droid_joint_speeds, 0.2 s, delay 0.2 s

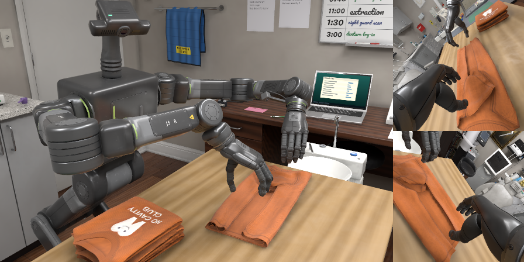R joints 105 31 -93 105 68 -64 52, 523 -22 97, 2 0 -100, 87 49 2, 56, tips 15 12 124, 21 82 125, 4 82 126, -12 82 121, -27 85 109. L joints 83 57 -67 88 115 -69 -46, 528 234 92, 3 -15 -99, -32 94 -15, 56, tips 15 -11 124, 21 -82 125, 4 -82 125, -12 -83 121, -28 -85 109. Torso joints 224. Base. Camera 882 -752 543, -54 77 -34, 82 57 -2

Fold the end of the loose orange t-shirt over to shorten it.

[-0.07, -0.19, 0.09, -0.16, 0.33, 0.17, -0.70, 0.42, 0.000, 0.000, 0.000, 0.000, 0.000, 0.000, 0.000, 0.000, 0.000, 0.000, 0.000, 0.000, 0.000, 0.000, 0.000, 0.11, -0.24, -0.08, -0.39, 0.02, -0.31, -0.29, 0.42, 0.000, 0.000, 0.000, 0.000, 0.000, 0.000, 0.000, 0.000, 0.000, 0.000, 0.000, 0.000, 0.000, 0.000, 0.000, 0.001, 0.000, 0.000, 0.00]
